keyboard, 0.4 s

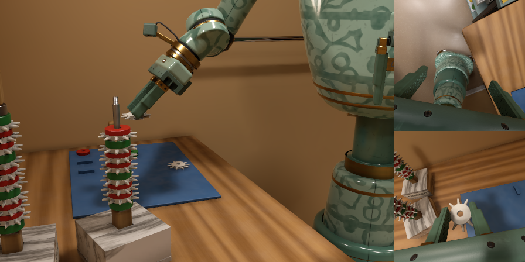R -119 176 764, -67 71 -22, -31 0 95, 35. L 326 112 557, 0 100 0, -95 0 30, 110. Base. Camera 393, 0 28 96, 100 -1 0

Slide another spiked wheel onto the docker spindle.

R> r63 s73 q1 x35
